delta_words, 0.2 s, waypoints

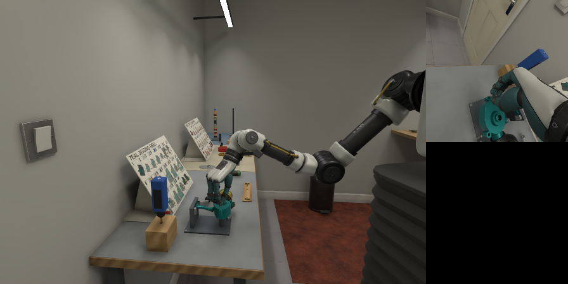R 19 374 780, -3 100 -6, -80 -6 -60, 0, tips 15 39 124, 23 53 124, 6 56 125, -10 42 59, -22 40 54. Base. Camera 1300, 0 21 98, 100 2 0

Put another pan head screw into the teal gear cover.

R right 5 down 4 tipaway 0 close 1t500503499i500499500m500498499r500500500l501500501 B500500500
